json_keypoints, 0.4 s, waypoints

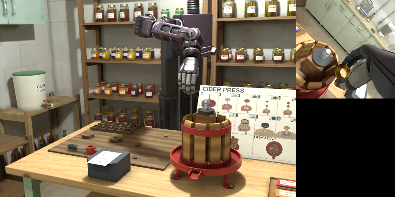R 632 -272 306, -1 0 -100, 84 -55 -1, 34, tips 13 15 105, 17 61 105, 3 62 105, -10 56 102, -24 58 92. Base. Camera 1655 -744 526, -94 28 -22, 29 96 -2
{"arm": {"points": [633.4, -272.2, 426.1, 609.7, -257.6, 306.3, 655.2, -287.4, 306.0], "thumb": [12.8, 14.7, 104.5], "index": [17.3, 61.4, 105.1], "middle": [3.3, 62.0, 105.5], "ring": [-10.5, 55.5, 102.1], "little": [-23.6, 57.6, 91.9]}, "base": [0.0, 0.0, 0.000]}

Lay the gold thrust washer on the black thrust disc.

{"arm": {"points": [691.0, -244.1, 419.2, 674.7, -235.2, 299.1, 707.8, -255.0, 299.3], "thumb": [13.7, 27.2, 102.2], "index": [17.5, 55.5, 104.3], "middle": [3.3, 57.8, 104.4], "ring": [-10.5, 55.9, 102.1], "little": [-23.6, 57.4, 91.8]}, "base": [0.0, 0.1, 0.000]}
